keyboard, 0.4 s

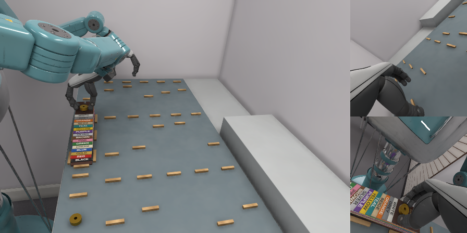R -259 426 708, -1 100 1, -100 -1 3, 29, tips 15 25 125, 24 68 125, 6 69 125. L -172 410 975, 0 100 0, -97 0 -24, 66, tips 15 -7 124, 21 -87 126, 4 -87 125. Base. Camera 512, 5 52 85, 99 -10 0

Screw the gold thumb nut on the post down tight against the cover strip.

R> q3 L> x1
